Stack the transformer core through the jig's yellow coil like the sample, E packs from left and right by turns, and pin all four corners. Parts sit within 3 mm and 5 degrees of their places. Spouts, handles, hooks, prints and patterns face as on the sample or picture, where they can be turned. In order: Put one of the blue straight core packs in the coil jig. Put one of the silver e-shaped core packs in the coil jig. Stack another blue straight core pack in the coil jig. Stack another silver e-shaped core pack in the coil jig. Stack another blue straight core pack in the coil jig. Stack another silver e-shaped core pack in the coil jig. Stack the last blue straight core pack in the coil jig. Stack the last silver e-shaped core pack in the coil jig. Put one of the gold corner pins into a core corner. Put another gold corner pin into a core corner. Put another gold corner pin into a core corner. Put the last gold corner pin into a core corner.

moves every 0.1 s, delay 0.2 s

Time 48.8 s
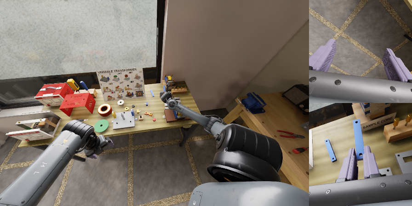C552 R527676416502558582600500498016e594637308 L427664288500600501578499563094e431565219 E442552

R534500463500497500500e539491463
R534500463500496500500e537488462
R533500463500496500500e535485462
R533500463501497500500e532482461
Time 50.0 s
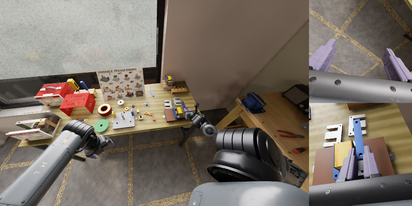C552 R566680368489557581599500513016e625623254 L426664288500600501578499563094e431565219 E442552

R497508501e496505501
Re499501500
hold
R500500500
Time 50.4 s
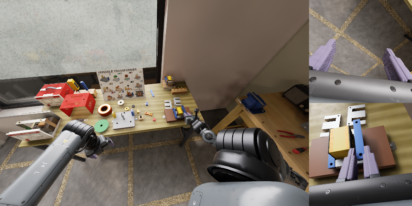C552 R566686365489557581599500514016e624624253 L426664288500600501578499563094e431565219 E442552

R499501500
R497505501
R495510501
R495510501
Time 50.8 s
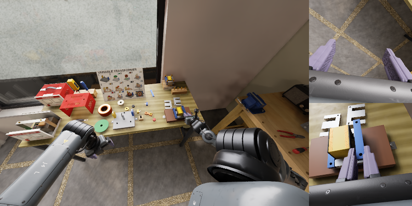C552 R566686365489557581599500514016e623625253 L426664288500600501578499563094e431565219 E442552

R497509500500500500510
R499505500
hold
hold
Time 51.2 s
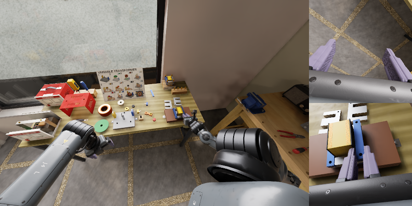C552 R564691366489557581599500514016e621628254 L426664288500600501578499563094e431565219 E442552

hold
hold
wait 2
R501491494
R501481492
